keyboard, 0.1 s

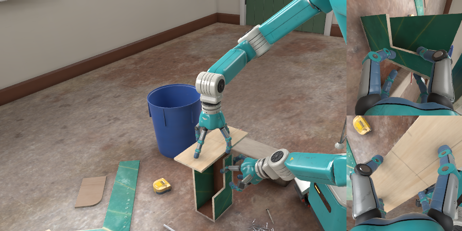R 75 614 904, 0 100 0, 74 -1 -67, 104, tips 0 -60 123, 82 0 118, 0 57 123, -87 0 116. L 136 724 878, -60 57 57, -78 -58 -24, 60, tips 0 42 123, 31 0 122, 0 -31 122, -39 0 123. Camera 885, -4 48 88, 100 9 0

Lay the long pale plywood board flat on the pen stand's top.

R> a1 f1 s2 x15 L> thumb 0 1 1 index 1 0 0 middle 0 -1 0 ring -1 0 0
